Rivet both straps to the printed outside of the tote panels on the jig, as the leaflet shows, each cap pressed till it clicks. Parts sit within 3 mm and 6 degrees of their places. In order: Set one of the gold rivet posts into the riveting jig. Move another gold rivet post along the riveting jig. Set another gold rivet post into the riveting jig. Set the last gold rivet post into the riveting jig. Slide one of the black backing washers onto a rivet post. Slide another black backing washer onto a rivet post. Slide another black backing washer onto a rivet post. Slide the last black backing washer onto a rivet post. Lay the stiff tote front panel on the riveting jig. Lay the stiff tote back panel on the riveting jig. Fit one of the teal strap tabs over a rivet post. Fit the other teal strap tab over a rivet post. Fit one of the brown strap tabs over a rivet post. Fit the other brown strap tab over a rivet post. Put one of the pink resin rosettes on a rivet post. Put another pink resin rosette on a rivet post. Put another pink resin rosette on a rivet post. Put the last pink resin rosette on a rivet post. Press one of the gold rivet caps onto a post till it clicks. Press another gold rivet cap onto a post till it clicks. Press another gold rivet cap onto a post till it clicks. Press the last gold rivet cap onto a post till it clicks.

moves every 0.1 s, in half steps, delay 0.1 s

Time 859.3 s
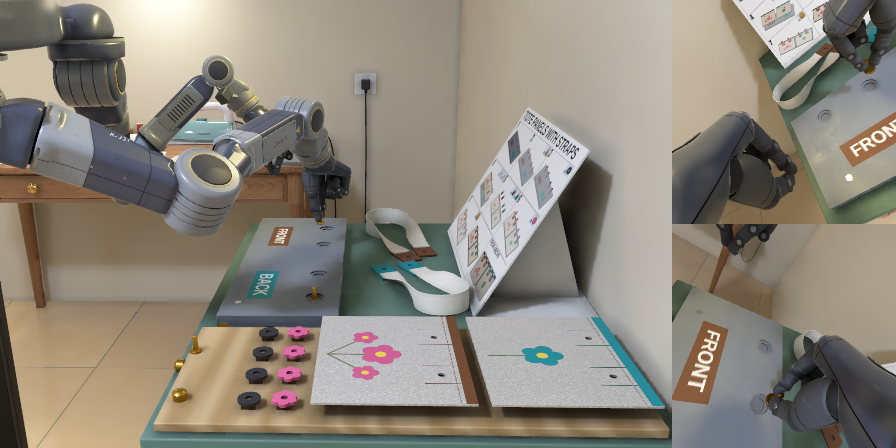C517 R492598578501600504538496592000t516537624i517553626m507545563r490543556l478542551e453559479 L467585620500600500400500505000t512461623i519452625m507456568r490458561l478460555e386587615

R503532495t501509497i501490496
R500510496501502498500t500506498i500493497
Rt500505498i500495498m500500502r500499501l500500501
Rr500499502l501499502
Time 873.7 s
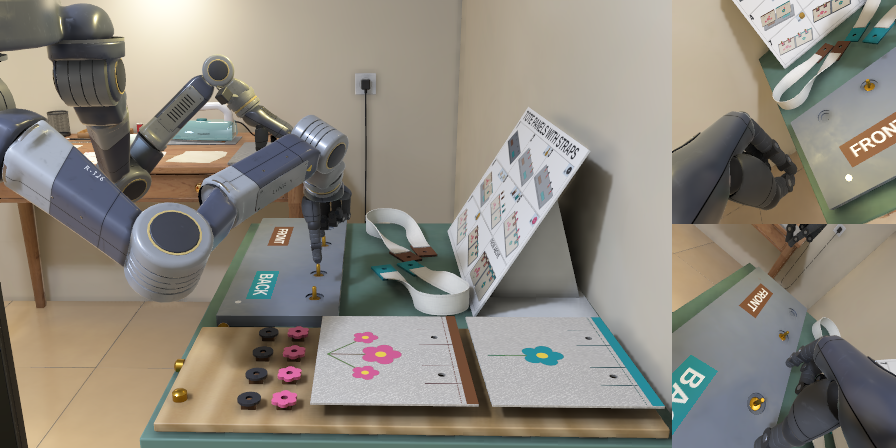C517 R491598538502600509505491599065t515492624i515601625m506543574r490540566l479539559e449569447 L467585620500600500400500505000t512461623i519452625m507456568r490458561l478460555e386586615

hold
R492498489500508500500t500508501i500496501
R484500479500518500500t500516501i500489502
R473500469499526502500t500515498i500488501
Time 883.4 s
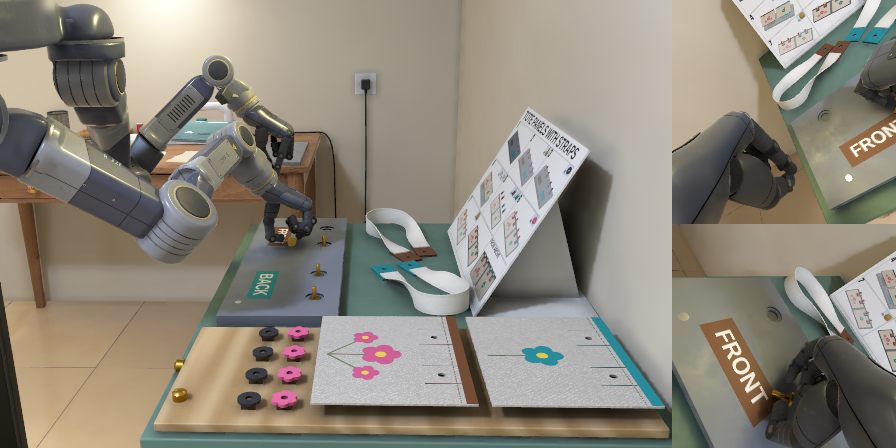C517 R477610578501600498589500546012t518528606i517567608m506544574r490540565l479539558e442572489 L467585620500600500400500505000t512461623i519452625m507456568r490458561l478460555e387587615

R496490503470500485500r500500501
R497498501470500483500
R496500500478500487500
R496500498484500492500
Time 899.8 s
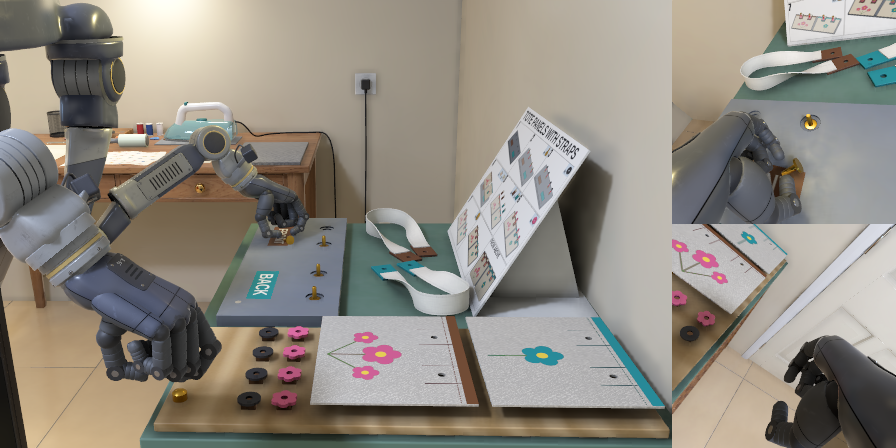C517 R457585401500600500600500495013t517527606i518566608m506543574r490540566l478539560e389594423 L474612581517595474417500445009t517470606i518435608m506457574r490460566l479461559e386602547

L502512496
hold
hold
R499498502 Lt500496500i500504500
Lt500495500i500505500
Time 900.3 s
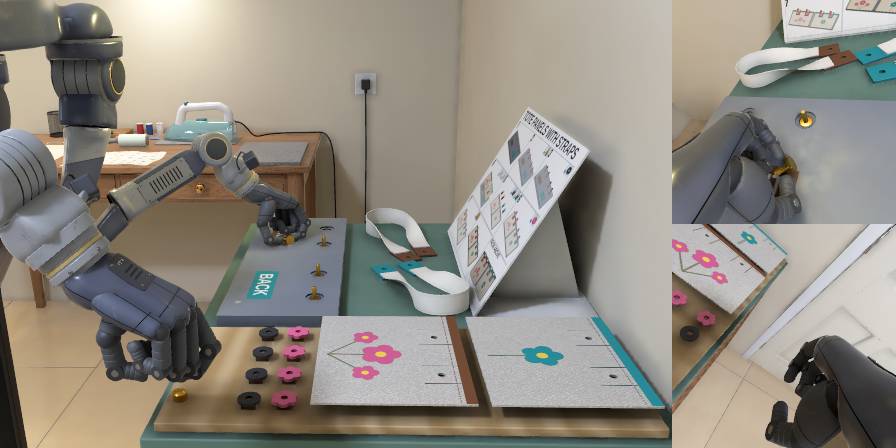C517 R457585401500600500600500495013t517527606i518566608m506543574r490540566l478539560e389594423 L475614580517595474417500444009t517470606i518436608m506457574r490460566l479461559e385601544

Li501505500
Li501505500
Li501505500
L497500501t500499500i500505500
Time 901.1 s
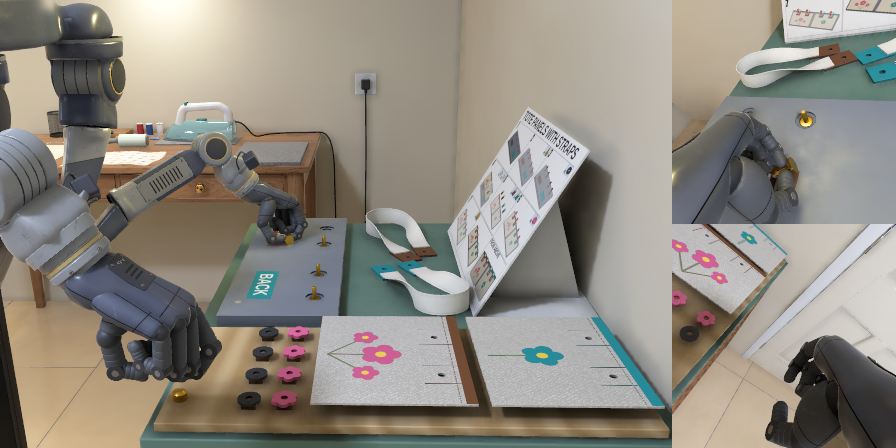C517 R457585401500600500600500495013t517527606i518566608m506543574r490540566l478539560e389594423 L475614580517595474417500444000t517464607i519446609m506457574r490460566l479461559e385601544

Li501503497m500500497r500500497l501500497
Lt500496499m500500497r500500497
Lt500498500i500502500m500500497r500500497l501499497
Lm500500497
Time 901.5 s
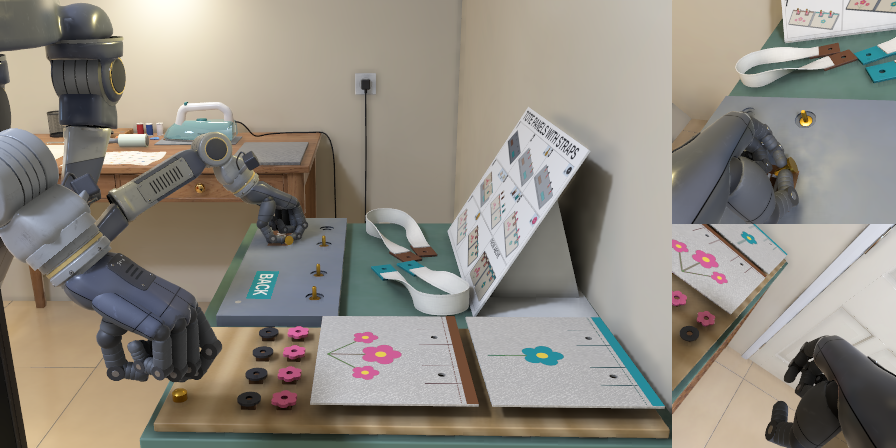C517 R457585401500600500600500495013t517527606i518566608m506543574r490540566l478539560e389594423 L475614580517595474417500444000t518464606i519447607m506457571r490460563l479461557e385601544

Lr500499498
Ll500500499
Lt500498499e494504513
Le488506525
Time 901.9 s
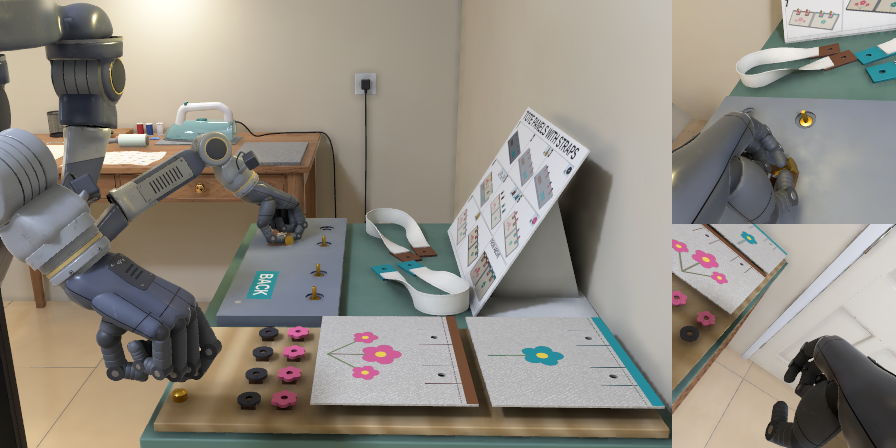C517 R457585401500600500600500495013t517527606i518566608m506543574r490540566l478539560e389594423 L475614580517595474417500444000t518464606i519446608m506457568r491459561l479460555e385601544

Le488506528
Le489506526
Le490506524
Le491504522
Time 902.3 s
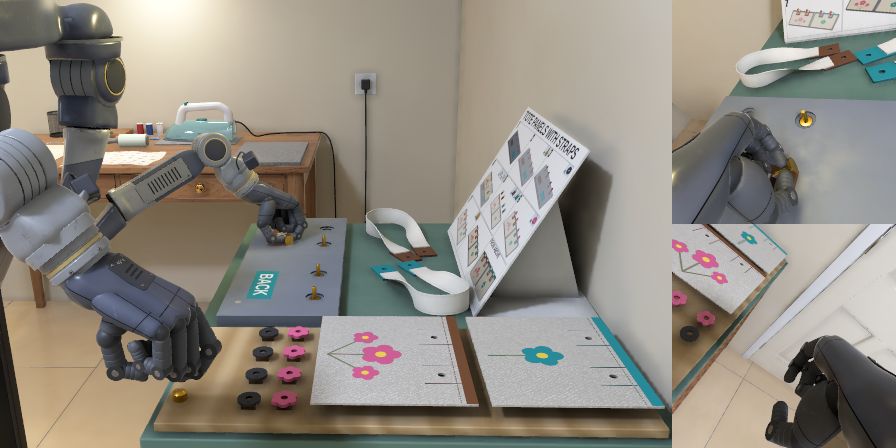C517 R457585401500600500600500495013t517527606i518566608m506543574r490540566l478539560e389594423 L475614580517595474417500444000t518464606i519446608m506457568r490459560l479460554e382602549

L499500502502500501500
L499498502508504502500
L499496502515510501500
L500492500522514500500
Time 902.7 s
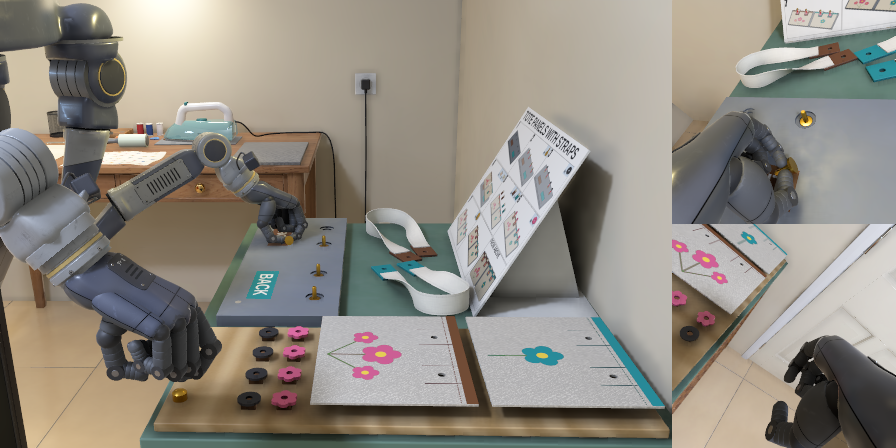C517 R457585401500600500600500496013t517527606i518566608m506543574r490540566l478539560e389594422 L475614580516596476416501445000t518464606i519446608m506457568r490459560l479460554e381603553

L498490499527518500500
L498490499529520501500
L498490499530518502500
L498490499530518502500
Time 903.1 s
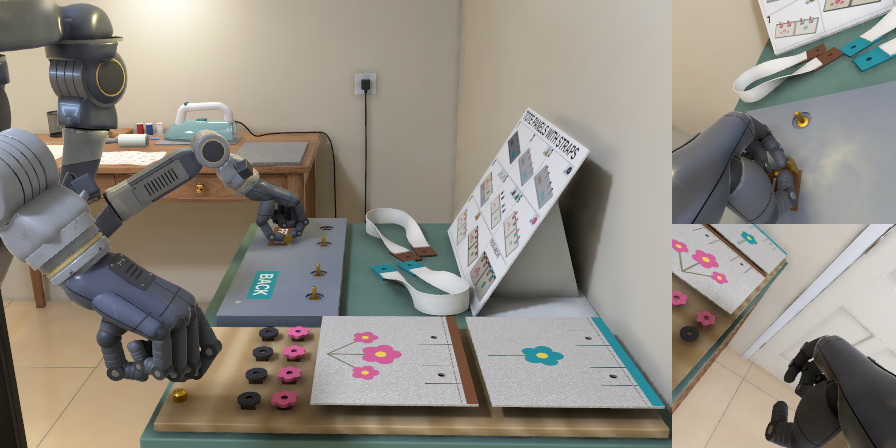C517 R457585401500600500600500495013t517527606i518566608m506543574r490540566l478539560e389594422 L475612581514599494410510458000t518464606i519446608m506457568r490459560l479460554e380602553

L498492499530518502500
L500496500530520502500
L500498500530520502500
L498498499529518501500
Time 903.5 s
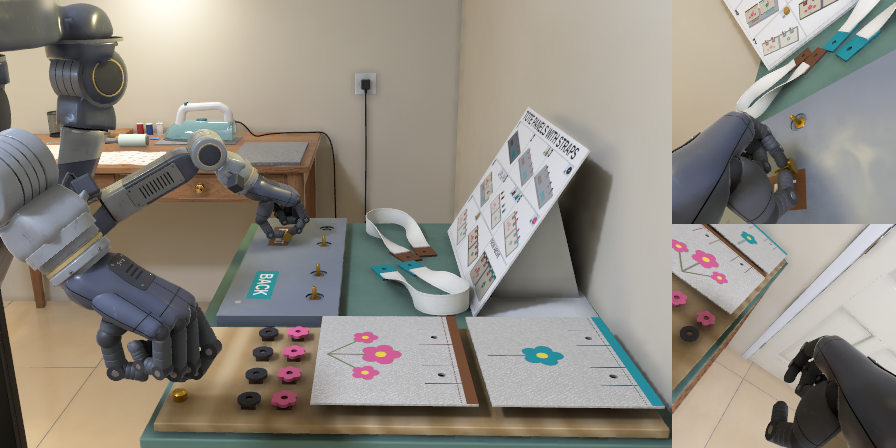C517 R457585401500600500600500495013t517527606i518566608m506543574r490540566l478539560e389594422 L475610581513598516405516475000t518464606i519446608m506457568r490459560l479460554e378602552

L499500497529518501500
L500500500530518502500
L498500499530518502500
L498500499530520499500
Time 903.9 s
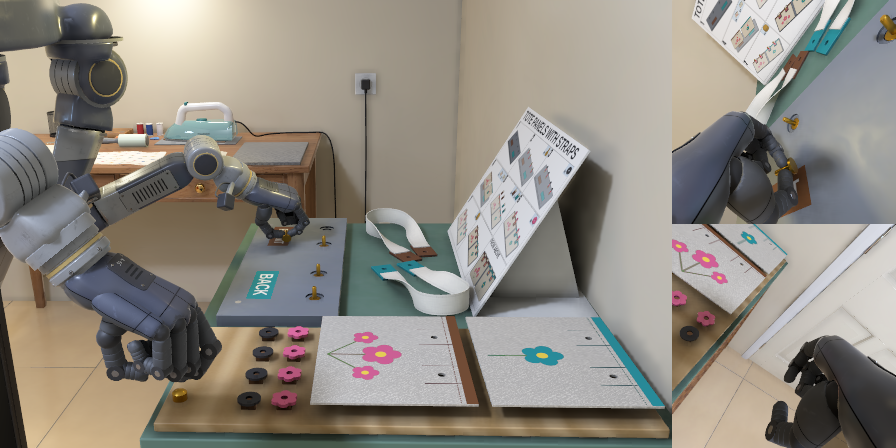C517 R457585401500600500600500495013t517527606i518566608m506543574r490540566l478539560e389594422 L475610581515592536402519493000t518464606i519446608m506457568r490459560l479460554e374601551

L498500499529520501500
L498502499530518502500
L499502502530518502500
L499502502530518502500
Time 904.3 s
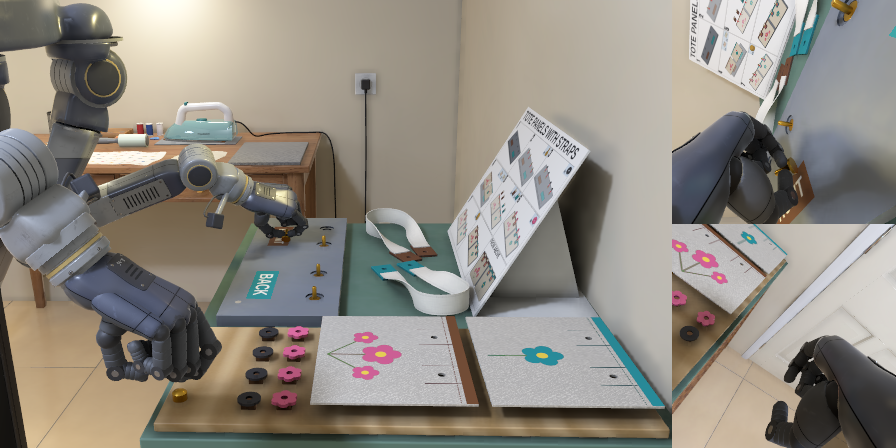C517 R457585401500600500600500495013t517527606i518566608m506543574r490540566l478539560e389594422 L476610582521582554402517512000t518464606i519446608m506457568r490459560l479460554e368599548

L498500499530520502500e477492506
L497502501529520501500e475494514
L499502502530518499500
L497502501530518502500
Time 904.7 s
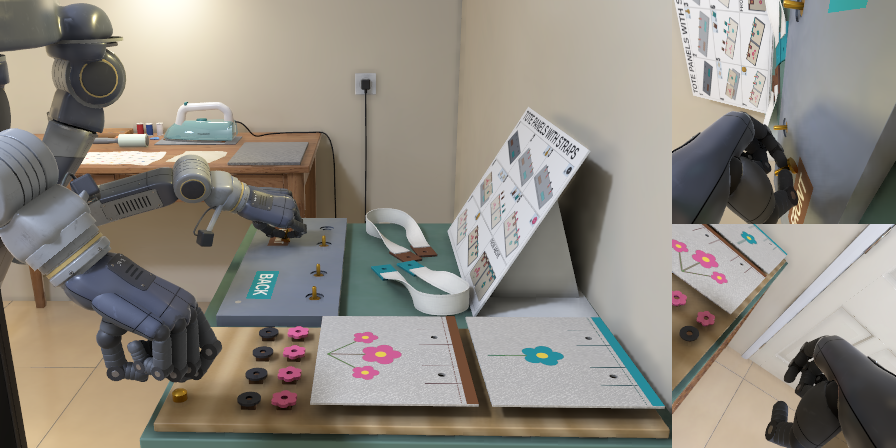C517 R457585401500600500600500496013t517527606i518566608m506543574r490540566l478539560e389594422 L476610582528570566405511528000t518464606i519446608m506457568r490459560l479460554e363597550

L497502501528518503500
L499500502522514500500
L497500501516510499500
hold
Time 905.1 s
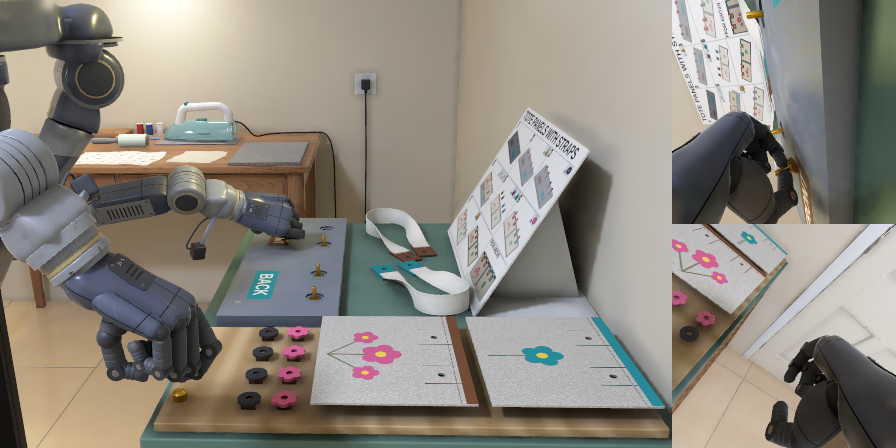C517 R457585401500600500600500496013t517527606i518566608m506543574r490540566l478539560e389594422 L476609582537553576410502543000t518464606i519446608m506457568r490459560l479460554e359595550

L499500502502502501500i500501499
Lt500499500i500501500
Lt500501500i500499500
Lt500502500i500498500
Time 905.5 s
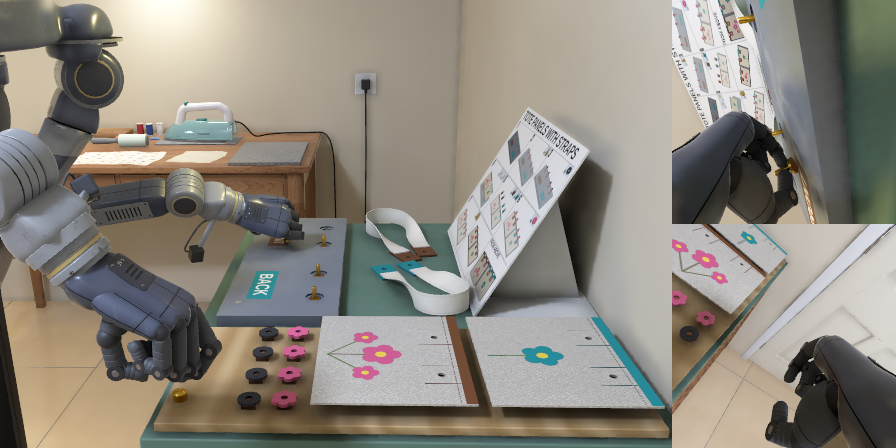C517 R457585401500600500600500495013t517527606i518566608m506543574r490540566l478539560e389594422 L476609582539550577411499546000t518464606i519446608m506457568r490459560l479460554e358595551

Lt500504500i500496499
Lt500505500i499496500
Lt500508501i499489500m500500502r500500502l500500502
Lt500505500i499491500r500501503l500500503
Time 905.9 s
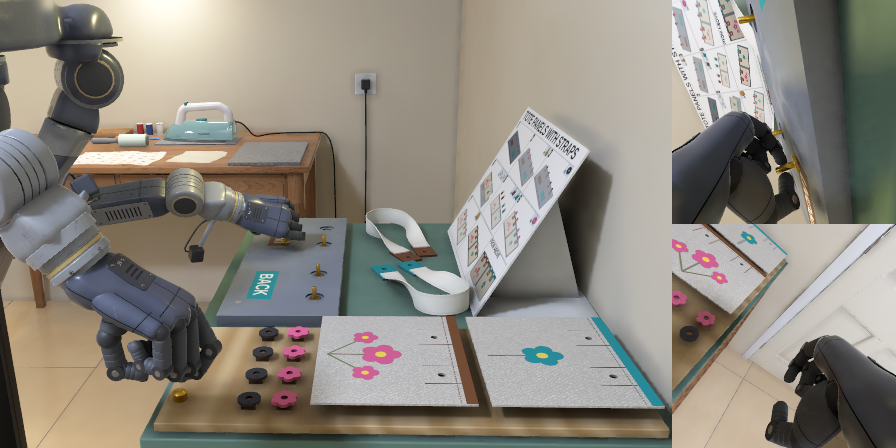C517 R457585401500600500600500495013t517527606i518566608m506543574r490540566l478539560e389594422 L476609582539550577411500546004t517468606i519442607m506457568r490459560l479460554e358595551

Lt500502500m500499503
Lm500500504r500500502l500500502
Lr500500502l500500502
hold
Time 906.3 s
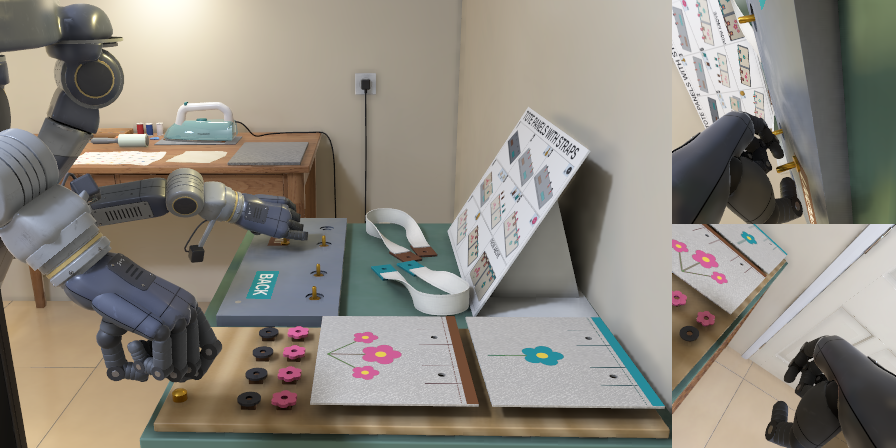C517 R457585401500600500600500495013t517527606i518566608m506543574r490540566l478539560e389594422 L476609582539550577411500545013t517473606i518434608m506456572r491460564l479460557e358595551

Lm500500501r499500502
Ll500501501
Lr500500501
L496498500
L488488483
L478474462e481490502
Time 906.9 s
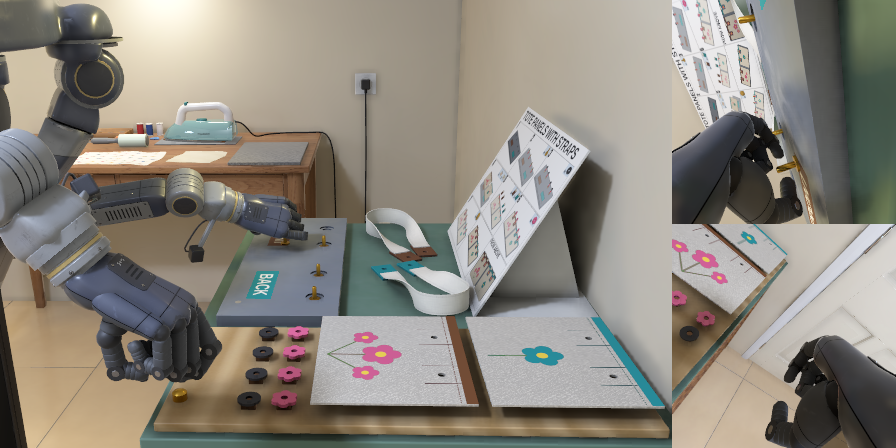C517 R457585401500600500600500495013t517527606i518566608m506543574r490540566l478539560e389594422 L476609582539550577411500545012t517473606i518433608m506457574r490460566l478461560e358595551

L468462444e476488513
L463456435
L468462444
L477472462
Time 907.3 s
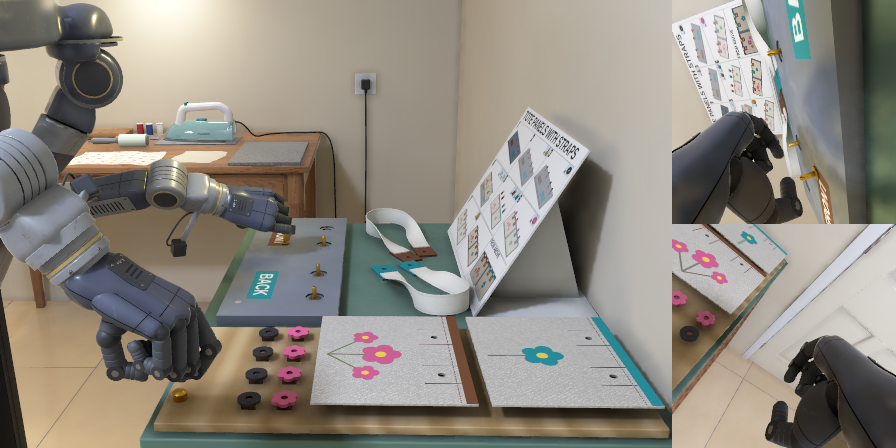C517 R457585401500600500600500495013t517527606i518566608m506543574r490540566l478539560e389594422 L470602570539550577411500546013t517473606i518433608m506457574r490460566l478461560e353592552

L489486481
L496496496
hold
hold
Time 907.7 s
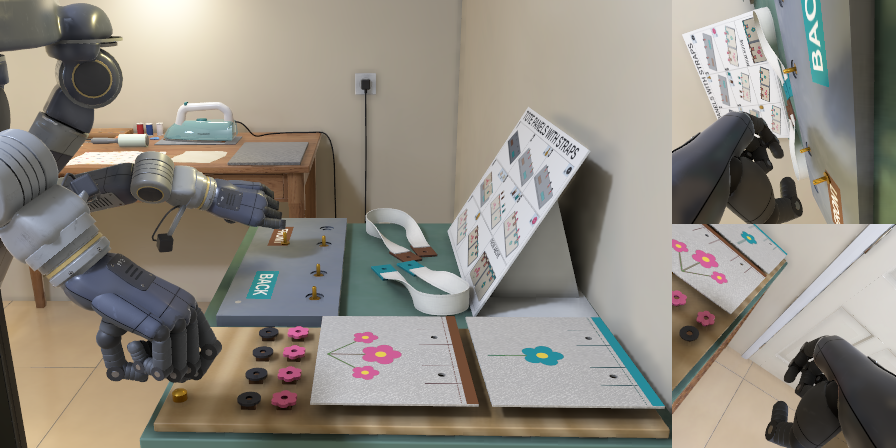C517 R457585401500600500600500496013t517527606i518566608m506543574r490540566l478539560e389594423 L467598565539550577411500545013t517473606i518433608m506457574r490460566l478461560e352591552

hold
hold
L501500503
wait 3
Lt500501501i499499502
Lt501507509i498491511
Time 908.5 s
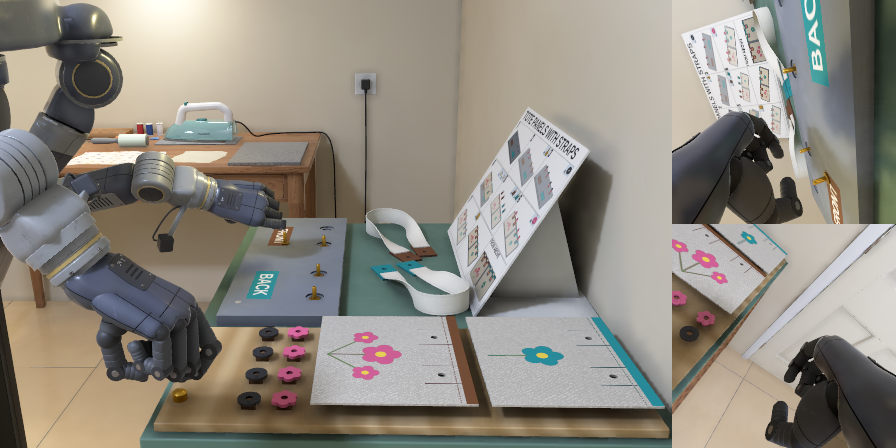C517 R457585401500600500600500495013t517527606i518566608m506543574r490540566l478539560e389594423 L467598565539550577411500545013t517473606i518433608m506457574r490460566l478461560e352591552

Lt500517517i497477517
Lt499530515i498469513
Lt500529507i500476504
Lt498521500
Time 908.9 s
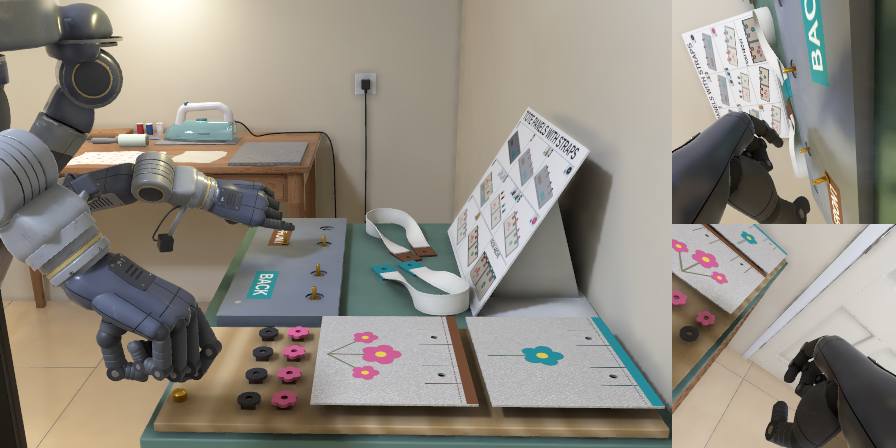C517 R457585401500600500600500495013t517527606i518566608m506543574r490540566l478539560e389594423 L467598565539550577411500545052t517497624i514403626m506457574r490460566l478461560e352591552

Li501494499
Lt498505499
hold
Li500499500
hold
L494496495
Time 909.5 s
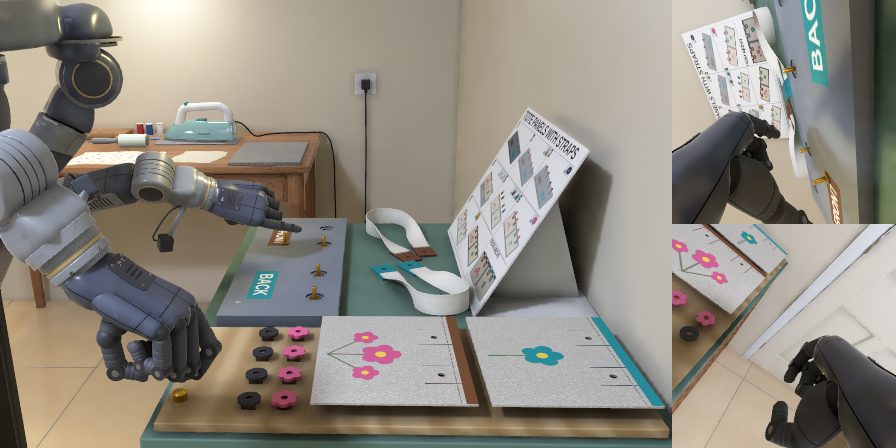C517 R457585401500600500600500495013t517527606i518566608m506543574r490540566l478539560e389594422 L467598565539550577411500545072t515513623i515394624m506457574r490460566l478461560e352591552

L485484477
L478472462497500501500t500493502i500506502e505506512
L475464461490502506500t500488502i500512502
L481466475483504512500i500512501
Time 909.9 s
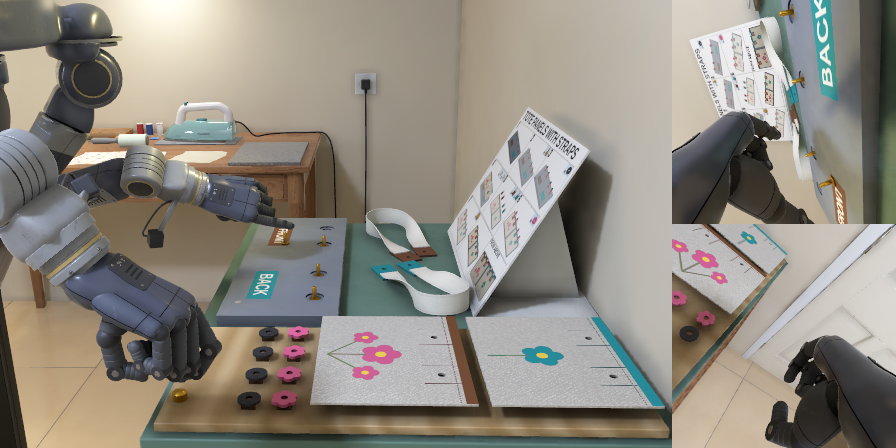C517 R457585401500600500600500495013t517527606i518566608m506543574r490540566l478539560e389594423 L464594558539552576411500546067t515509624i515398625m506457574r490460566l478461560e352592553

L496478503475506514500t500489500i500511500
L508490524471508517500t500491499i500509499
L512494535471510519500t500491500i500511500
L513494536468510520500t500489500i500511500
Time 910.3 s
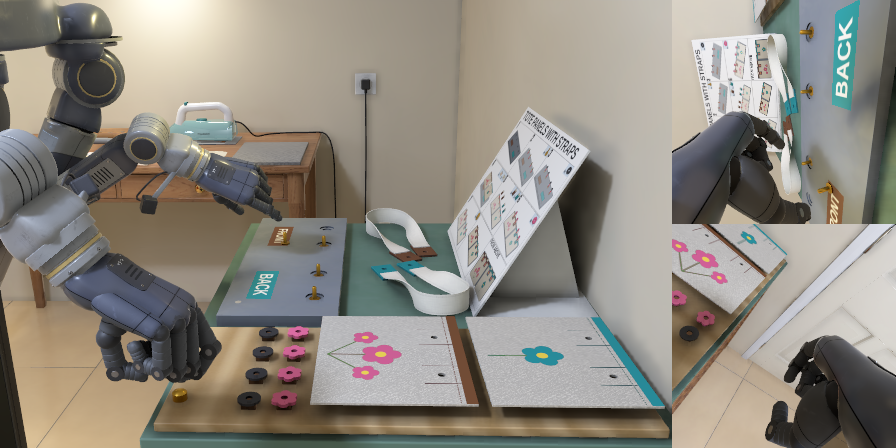C517 R457585401500600500600500495013t517527606i518566608m506543574r490540566l478539560e389594423 L464590559535570563414498551044t515494625i515414625m506457574r490460566l478461560e361596551

L514494534468510520500t500489500i500512500
L513496536471510519500t500491500i500512500
L513498538471510519500t500491500i500512500
L513498538468510520500t500491500i500505500
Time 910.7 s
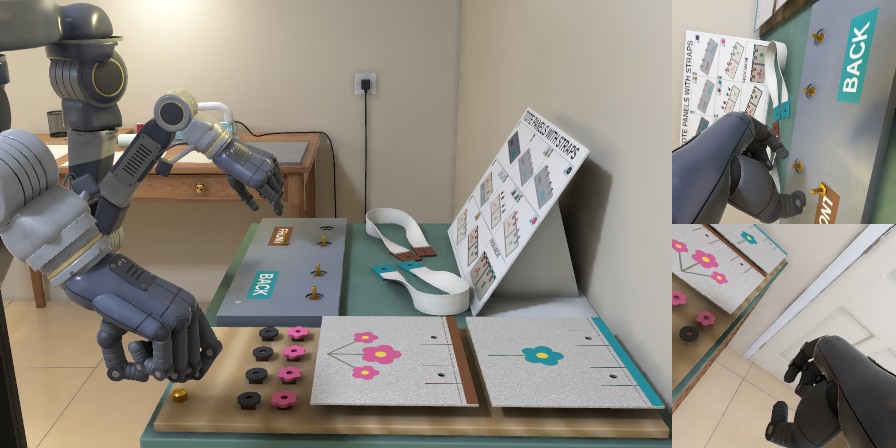C517 R457585401500600500600500495013t517527606i518566608m506543574r490540566l478539560e389594423 L467590566528586542418499557025t515483625i515429626m506457574r490460566l478461560e385604564

L513498536468510520500t500490500i500505500
L514498534468510520500t500498499i500505499r500500499
L514500534469510518500t500499500i500502500r500499500
L514506534471510519500t500498499i500502499
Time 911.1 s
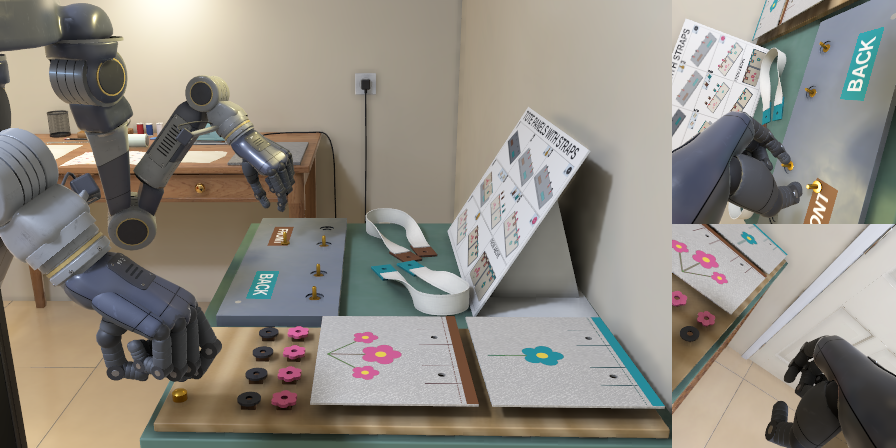C517 R457585401500600500600500495013t517527606i518566608m506543574r490540566l478539560e389594423 L470590572518596522422500563013t515474625i516435625m506457574r490460566l478461560e398602585

L514520534471510519500t500492499i500505499m500500498r500500498l501499498
L513534529474508516500t500499500i499500500m499500500r499500500l501500500
L508544515485504508500t500498500i500503500r500500499l501500500
L504540504495502502500t500501501i500497501m500500501r500500501l500500501
